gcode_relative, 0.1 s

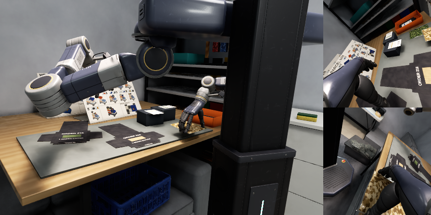R 372 -80 57, -4 -2 -100, -39 92 0, 96, tips 15 -18 121, 21 110 122, 4 110 124, -12 110 120, -28 102 103. L 473 328 223, 14 -10 -99, -80 57 -17, 96, tips 15 12 123, 21 -106 124, 4 -106 125, -13 -107 122, -28 -104 102. Base. Camera -548 382 363, 93 -30 -20, -30 -95 4

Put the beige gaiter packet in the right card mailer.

T1 G91 G1 X-0.5 Y0.2 Z0.0
